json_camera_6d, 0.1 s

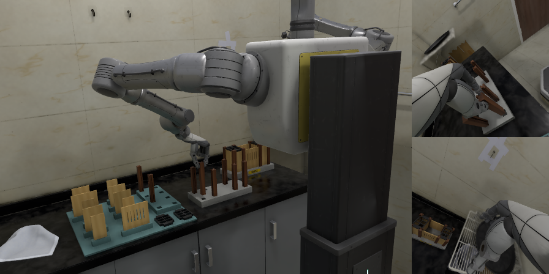R 377 -327 1638, 5 97 25, -39 -21 90, 104, tips 9 -10 133, 25 112 135, 7 113 135, -11 113 131. L -19 115 1405, 7 97 25, -86 18 -47, 5, tips 16 -35 134, 18 -63 136, 7 -48 68, -11 -46 60. Base. Camera 647, -5 -97 -25
{"right": {"position": [0.377, -0.327, 1.638], "rotation": [-0.921, 0.144, -0.362, -0.386, -0.213, 0.897], "gripper": 0.104, "thumb": [0.009, -0.010, 0.133], "index": [0.025, 0.112, 0.135], "middle": [0.007, 0.113, 0.135], "ring": [-0.011, 0.113, 0.131]}, "left": {"position": [-0.019, 0.115, 1.405], "rotation": [0.502, 0.185, -0.845, -0.862, 0.181, -0.473], "gripper": 0.005, "thumb": [0.016, -0.035, 0.134], "index": [0.018, -0.063, 0.136], "middle": [0.007, -0.048, 0.068], "ring": [-0.011, -0.046, 0.060]}, "base": [0.000, 0.000, 0.000]}

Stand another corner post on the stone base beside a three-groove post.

{"right": {"position": [0.376, -0.327, 1.637], "rotation": [-0.921, 0.144, -0.362, -0.387, -0.214, 0.897], "gripper": 0.104, "thumb": [0.009, -0.010, 0.133], "index": [0.025, 0.112, 0.135], "middle": [0.007, 0.113, 0.135], "ring": [-0.011, 0.113, 0.131]}, "left": {"position": [-0.016, 0.125, 1.408], "rotation": [0.504, 0.188, -0.843, -0.861, 0.187, -0.473], "gripper": 0.000, "thumb": [0.017, -0.050, 0.130], "index": [0.020, -0.049, 0.131], "middle": [0.007, -0.048, 0.068], "ring": [-0.011, -0.046, 0.060]}, "base": [0.000, 0.000, 0.000]}
